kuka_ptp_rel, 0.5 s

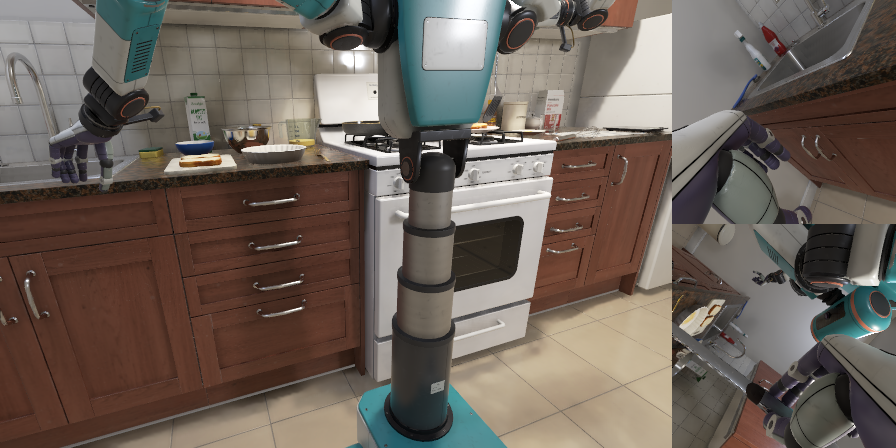R joints 35 145 -70 119 32 94 -34, 239 -385 1284, 88 48 -1, -48 88 1, 14, tips 16 32 122, 24 61 123, 6 61 123, -8 29 64, -17 31 57. L joints 76 135 -111 111 21 -19 82, 148 701 948, 16 18 -97, -65 -73 -24, 50, tips 15 -15 122, 21 -80 123, 4 -80 122, -12 -81 119, -28 -82 106. Torso joints 441. Camera -666 468 1075, 89 -31 -32, -34 -94 -3

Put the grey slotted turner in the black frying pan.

R: PTP_REL {A1 7.22, A2 -6.39, A3 16.18, A4 6.35, A5 7.92, A6 -32.23, A7 10.53}
R: GRIP(0.6)
L: PTP_REL {A1 0.19, A2 -0.10, A3 -0.20, A4 -0.14, A5 -0.10, A6 -0.01, A7 0.00}
L: GRIP(50.8)
SET_torso({t1 0.9})
